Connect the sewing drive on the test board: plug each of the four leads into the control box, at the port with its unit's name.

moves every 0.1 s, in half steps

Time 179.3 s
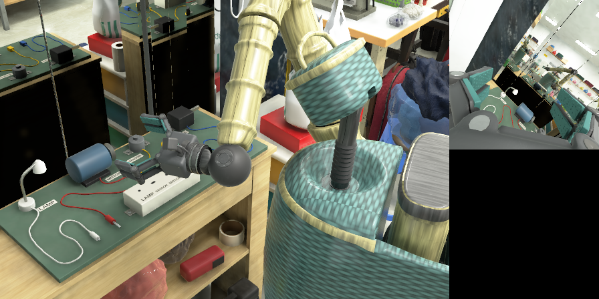C535 R450677502409507540535463586112e531609577

hold
B496500500
B485500500
B471500500
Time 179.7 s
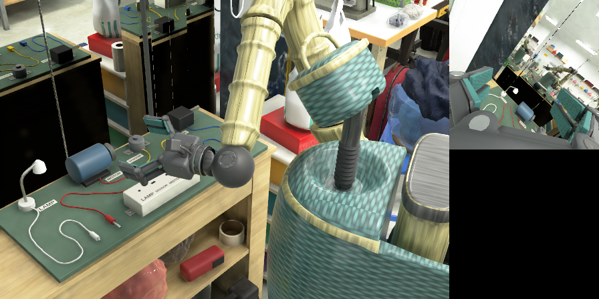C535 R454677500409507540535463586112e534609576

B459500500
B449500500
B443500500
B441500500
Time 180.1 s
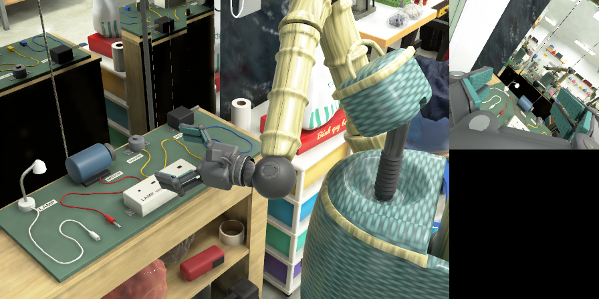C535 R475677491409507540535463586112e553609567

B442500500
B448500501
B458500501
B469500500
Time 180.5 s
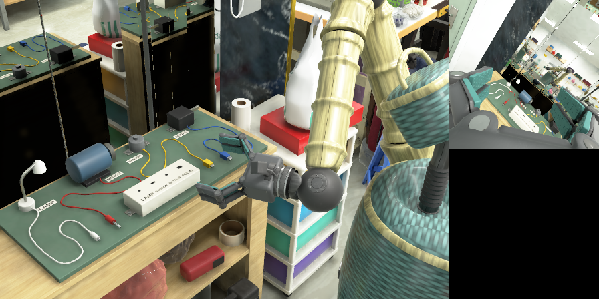C535 R494677482409507540535463586112e573609558

B483500500
hold
hold
hold
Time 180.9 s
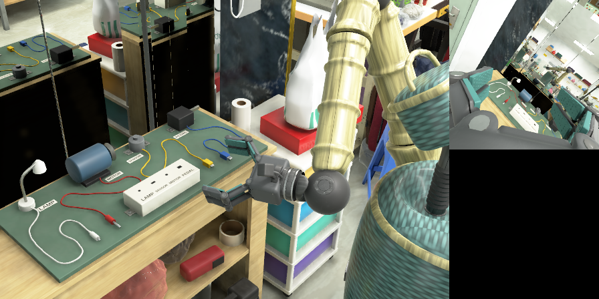C535 R496677481409507540535463586112e577609556

hold
hold
hold
R498512528488508494500
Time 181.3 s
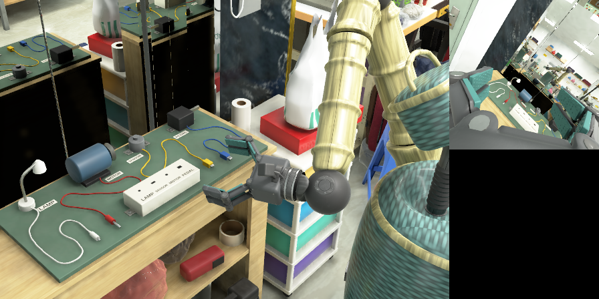C535 R496677482409508541535463586112e577609556

R496524558478516488496
R492534584474518486500
R489538594474518484491
R491540594474518484500
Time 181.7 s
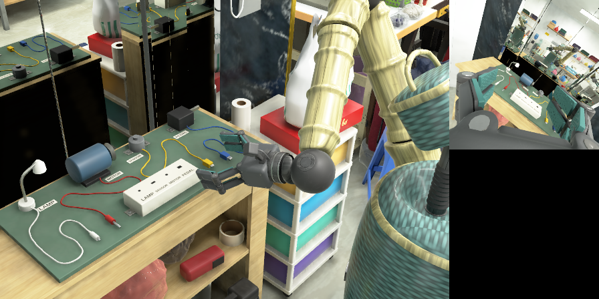C535 R494685500417527549544476587101e576615572

R491540594474518484494
R491540594474516482500
R491540596474516480493
R491540596476516480500
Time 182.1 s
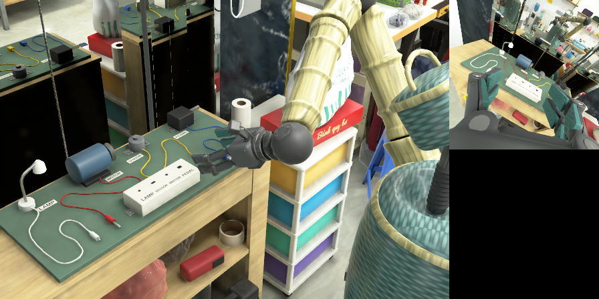C535 R492694521428547551552486585088e579626593

R492540592476514480493e524562592
R492538592476512480500e528566592
R491538594474512480494e534566584
R494538592476512478500e536566578
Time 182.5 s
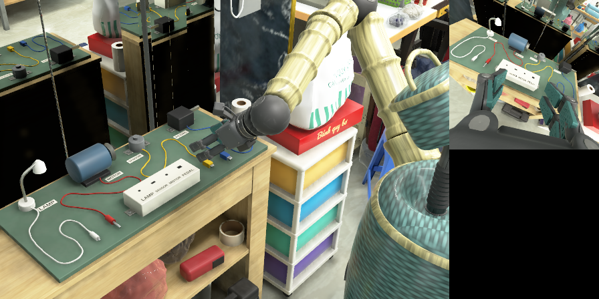C535 R490702542442567547558494581074e585640613

R494540592476512478494
R491540594476512478500
R491540594476510478493
R492540590476508476500
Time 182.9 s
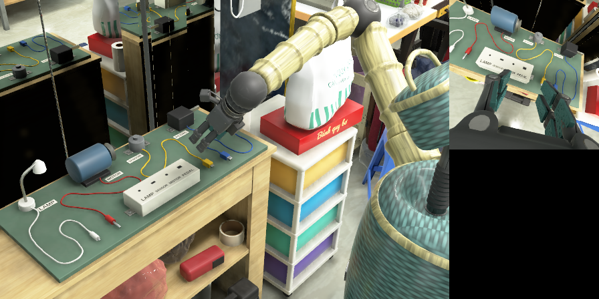C535 R488711563459583536563498577061e593654628

R492544588476508476494
R494550586476506476500e522564542
R494556584476506476493e516564538
R494562580476504476500e510558532
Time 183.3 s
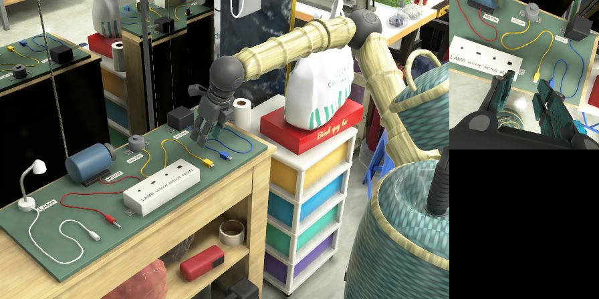C535 R487722582477595521567500574047e599668637

R494568572478504476500e504552526
R496574564478504476500
R496578558478502476500
R498570544482500480500
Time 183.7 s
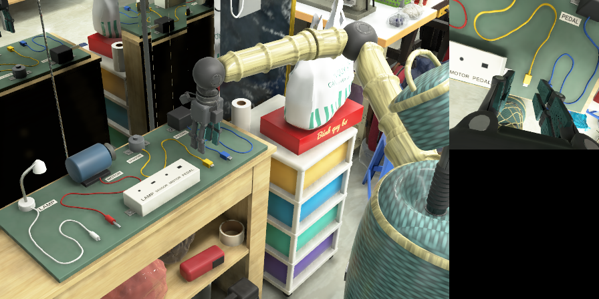C535 R486739596495600504568500573047e598679642

R498556528488500486500
R498534516494500494500
R500518508
R502508502
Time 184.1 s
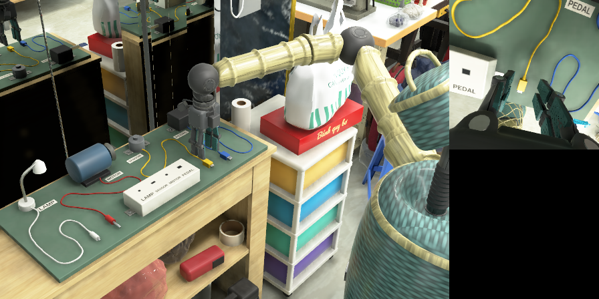C535 R485746599500600500568500573047e597683643

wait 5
R500498498
hold
hold
hold
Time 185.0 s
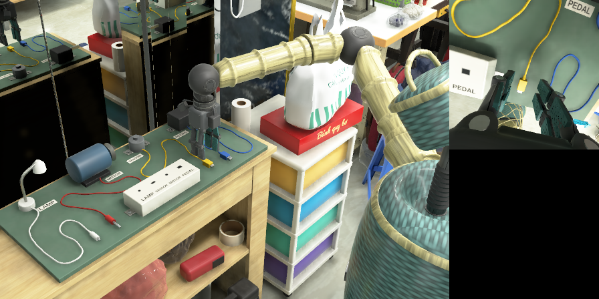C535 R485746599500600500568500573047e597683643

R498514500500500500494
R496528500500500500489
R494536500
R496532500500500500495
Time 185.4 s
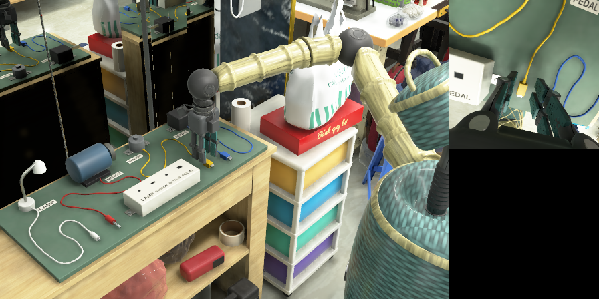C535 R485751599500600500568500573036e596685644

R498528500e494516504
R498522500
R498514500
R500508500
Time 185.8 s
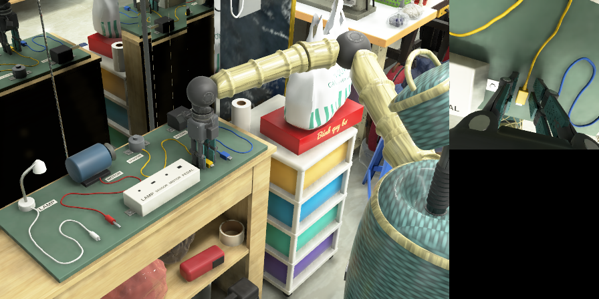C535 R484756599500600500568500573031e595687644

R500504498
hold
hold
R500502500500500498469
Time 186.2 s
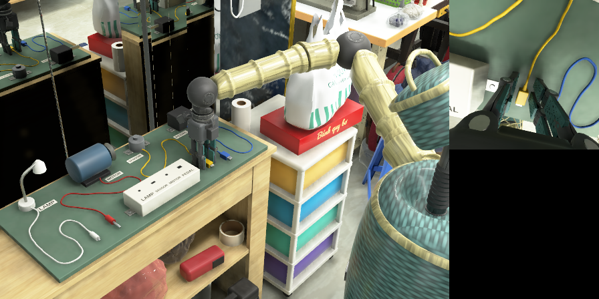C535 R484756599500600500568500573031e595688644

hold
hold
R500500498500500500500
hold
hold
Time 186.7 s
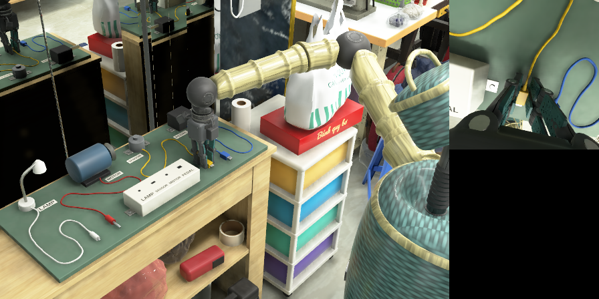C535 R484756599500600500568500573017e595688644

R500484494504500504500
R498466490510500510500
R496454486518500518500
R492450484522500524500
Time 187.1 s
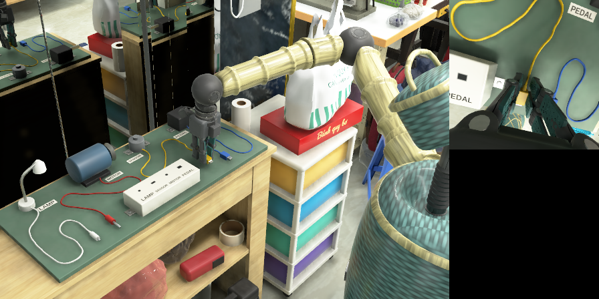C535 R483749597490599509568500573017e597684643

R490452482524500526500
R488454478524500526500
R482460472524500526500e496476490
R478464468524500526500e486478488
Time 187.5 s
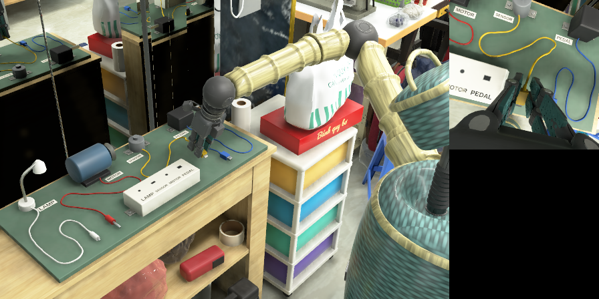C535 R481741593473593525568500573017e598678642

R474472464526500526500
R472480462526500526500
R468488462524500526500
R468492462524500526500
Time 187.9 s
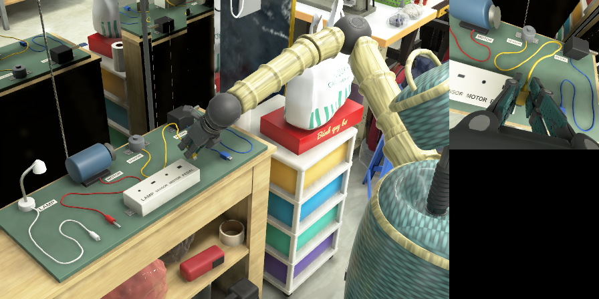C535 R474736584454578543568500573017e592672637

R468494460524498526500
R466496460526498526500
R466498460526500526500
R466498460524500526500
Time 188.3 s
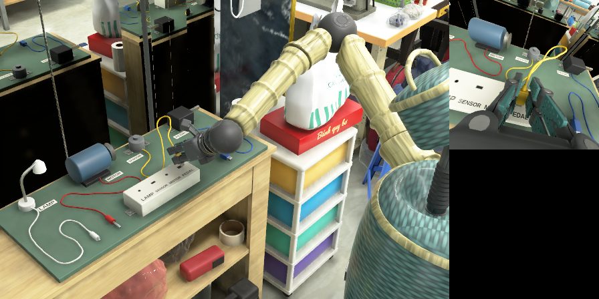C535 R467735575440558555568500573017e579667631

R468498458524500526500
R470496460524500526500
R468496460526500526500
R468498460526500526500
